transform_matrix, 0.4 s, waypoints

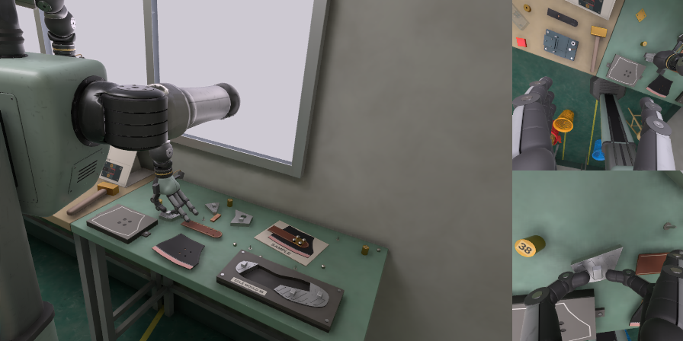R 490 -101 23, -2 -10 -99, -21 -97 10, 21, tips 0 -20 129, 23 100 131, 0 19 131, -23 96 135. L 447 192 395, 0 0 -100, 0 -100 0, 126, tips 0 76 145, 23 -74 147, 0 -74 147, -23 -74 147. Base. Camera -495 -558 701, 90 14 -42, 19 -98 8
right matrix: 0.976 -0.215 -0.023 0.490 -0.216 -0.971 -0.100 -0.101 -0.001 0.102 -0.995 0.023; gripper: 0.021; thumb: 0.000 -0.020 0.129; index: 0.023 0.100 0.131; middle: 0.000 0.019 0.131; ring: -0.023 0.096 0.135
left matrix: 1.000 0.001 -0.002 0.447 0.001 -1.000 0.000 0.192 -0.002 0.000 -1.000 0.395; gripper: 0.126; thumb: 0.000 0.076 0.145; index: 0.023 -0.074 0.147; middle: 0.000 -0.074 0.147; ring: -0.023 -0.074 0.147
base: 0.000 0.000 0.000

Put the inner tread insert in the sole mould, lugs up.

right matrix: 0.976 -0.218 -0.018 0.490 -0.219 -0.971 -0.097 -0.101 0.004 0.099 -0.995 0.020; gripper: 0.000; thumb: 0.000 -0.013 0.129; index: 0.023 0.103 0.129; middle: 0.000 0.008 0.131; ring: -0.023 0.103 0.129
left matrix: 1.000 0.001 -0.001 0.446 0.001 -1.000 0.000 0.193 -0.001 0.000 -1.000 0.394
